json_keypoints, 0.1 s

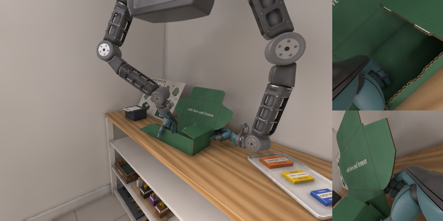R 146 -191 828, -18 92 -34, 98 19 -1, 55, tips 14 11 125, 24 81 125, 7 81 125, -10 40 66. L 23 15 807, -33 9 -94, -90 28 35, 67, tips 15 2 124, 22 -78 124, 6 -81 124, -10 -41 65. Base. Camera -619 -440 1185, 78 56 -29, 59 -81 3
{"right": {"points": [167.3, -301.2, 869.5, 108.8, -197.7, 828.7, 182.4, -183.5, 828.2], "thumb": [14.1, 11.2, 124.6], "index": [23.9, 81.0, 125.1], "middle": [6.5, 81.3, 125.2], "ring": [-10.1, 40.3, 66.1]}, "left": {"points": [63.1, 3.5, 919.2, -15.9, 26.7, 821.6, 62.2, 2.7, 791.5], "thumb": [15.1, 2.4, 124.3], "index": [22.0, -78.4, 124.3], "middle": [5.8, -81.0, 124.0], "ring": [-10.1, -40.6, 64.7]}, "base": [0.0, 0.0, 0.000]}

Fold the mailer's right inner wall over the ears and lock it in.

{"right": {"points": [164.3, -297.0, 869.0, 108.0, -193.2, 828.0, 176.9, -179.7, 827.5], "thumb": [15.5, 15.3, 124.7], "index": [23.9, 78.6, 125.1], "middle": [6.5, 78.7, 125.2], "ring": [-10.1, 40.6, 65.7]}, "left": {"points": [60.0, 6.5, 905.0, -25.1, 33.3, 812.1, 57.3, 7.7, 776.3], "thumb": [15.5, -0.4, 125.1], "index": [23.5, -88.5, 125.5], "middle": [5.8, -86.6, 125.1], "ring": [-10.0, -40.6, 64.2]}, "base": [0.0, 0.2, 0.000]}
